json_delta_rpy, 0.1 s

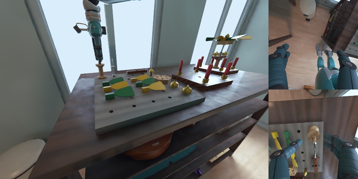R 664 -182 125, -1 0 -100, 97 -23 -1, 60, tips 0 -39 145, 12 38 147, -12 38 146. L 473 244 299, 0 0 -100, 0 -100 0, 126, tips 0 75 145, 12 -74 147, -12 -74 147. Base. Head -35 25. Camera 175 -52 171, 74 -52 -42, -57 -82 0

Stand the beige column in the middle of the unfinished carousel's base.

{"right": {"position": {"x": 0.2, "y": 0.6, "z": -0.6}}}
